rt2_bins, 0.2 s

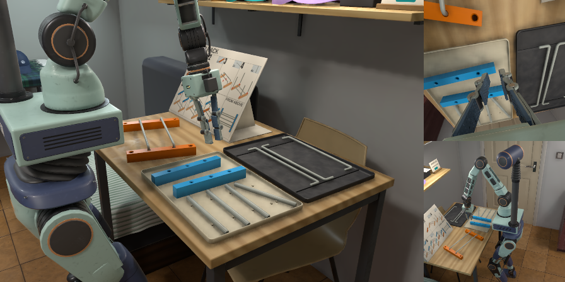R 399 -17 98, 9 -23 -97, 99 8 7, 24. Base. Camera -189 -873 498, 52 77 -37, 83 -56 0

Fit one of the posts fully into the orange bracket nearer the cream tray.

0 135 88 124 111 126 139 211 128 128 128
